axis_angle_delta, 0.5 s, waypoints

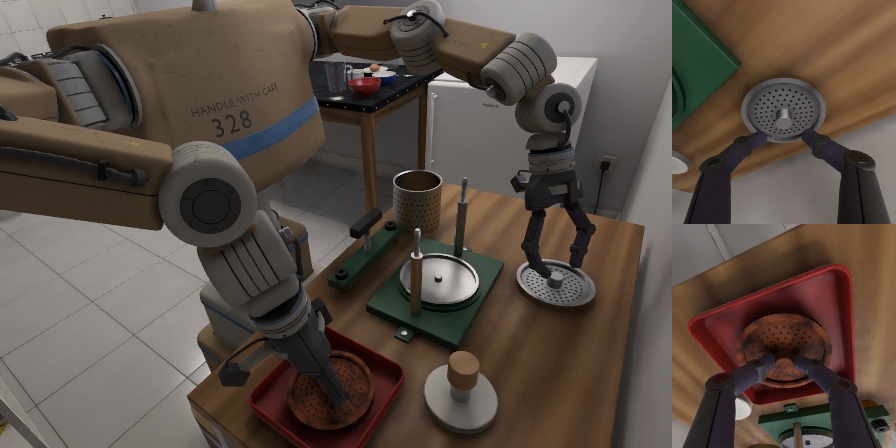R 424 -255 27, 9 22 -97, -92 38 0, 15, tips 0 -16 145, 0 16 146. L 616 93 48, 30 -22 -93, 58 81 0, 40, tips 0 29 146, 0 -27 147. Base. Camera 640 -469 459, -53 65 -54, 80 59 -9

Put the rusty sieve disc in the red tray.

right position: 0.0 0.0 0.0; rotation: -0.33 0.90 -0.28 0.1; gripper: 2.7; thumb: 0.0 -0.9 0.0; index: 0.0 0.8 0.0
left position: -0.2 0.1 -2.4; gripper: 2.3; thumb: 0.0 -0.9 0.0; index: 0.0 0.9 0.0
base: 0.1 0.0 0.0
